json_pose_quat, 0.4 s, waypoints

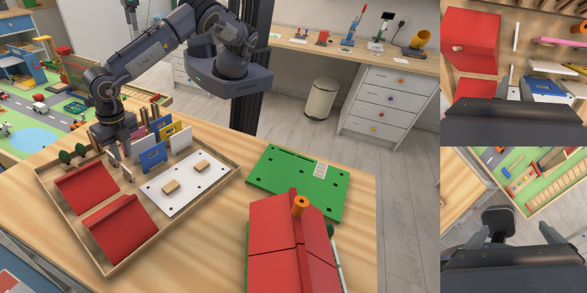R 374 -242 1049, 0 0 -100, 0 -100 0, 110. L 598 427 862, 0 0 -100, -94 -35 0, 24. Base. Camera 620 1011 1345, -40 -65 -65, -87 49 4
{"right": {"position": [0.374, -0.242, 1.049], "rotation": [0.000, -1.000, 0.000, 0.001], "gripper": 0.110}, "left": {"position": [0.598, 0.427, 0.862], "rotation": [0.003, 0.823, -0.568, 0.000], "gripper": 0.024}, "base": [0.000, 0.000, 0.000]}

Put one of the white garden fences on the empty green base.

{"left": {"position": [0.601, 0.436, 0.835], "rotation": [0.000, 0.812, -0.584, -0.001]}}
